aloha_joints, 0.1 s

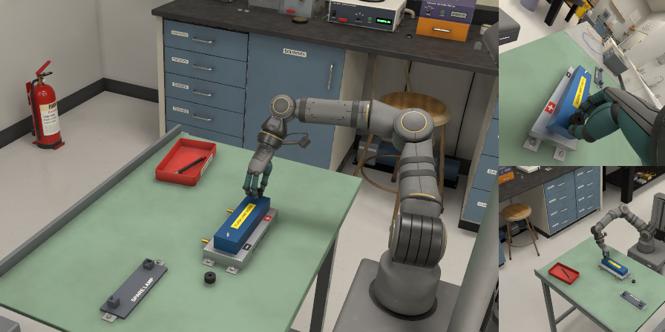R joints -100 -56 -96 91 -21 73 -75, 456 -94 85, 0 -1 -100, 25 97 -1, 18, tips 13 24 105, 18 55 106, 3 53 105. Torso joints 466. Base. Camera 43 1015 842, 32 -80 -50, -92 -40 5
[-1.741, -0.975, -1.667, 1.580, -0.360, 1.280, -1.312, 0.22, 0.013, 0.024, 0.105, 0.018, 0.055, 0.106, 0.003, 0.053, 0.105, 0.466, 0.000, 0.000, 0.000]

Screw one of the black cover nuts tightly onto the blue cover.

[-1.437, -0.678, -1.599, 1.934, -0.257, 0.752, -0.786, 0.04, 0.015, 0.041, 0.100, 0.017, 0.042, 0.102, 0.003, 0.048, 0.103, 0.466, 0.000, 0.000, 0.000]
